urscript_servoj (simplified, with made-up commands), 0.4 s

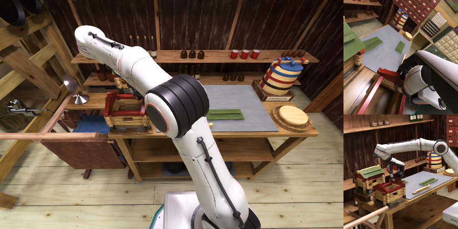R joints -42 31 64 -84 142 73, 544 286 184, -1 -2 -100, -1 -100 2, 27, tips 21 42 177, 34 91 178, 9 90 178, -14 58 86, -31 57 78. Torso joints 369. Base. Camera 20 157 634, 67 -1 -74, -1 -100 0
servoj([-0.7373, 0.5392, 1.1238, -1.4718, 2.4870, 1.2741])
rq_move(205)
set_thumb([0.021, 0.042, 0.177])
set_index([0.034, 0.091, 0.178])
set_middle([0.009, 0.090, 0.178])
set_ring([-0.014, 0.058, 0.086])
set_little([-0.031, 0.057, 0.078])
set_torso([0.369])
set_base([0.000, 0.000, 0.0000])

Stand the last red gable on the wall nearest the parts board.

servoj([-0.7361, 0.5367, 1.1226, -1.4769, 2.4923, 1.2672])
rq_move(222)
set_thumb([0.021, 0.048, 0.177])
set_index([0.034, 0.087, 0.178])
set_middle([0.009, 0.086, 0.178])
set_ring([-0.014, 0.057, 0.094])
set_little([-0.030, 0.055, 0.085])
set_base([0.000, 0.000, 0.0003])
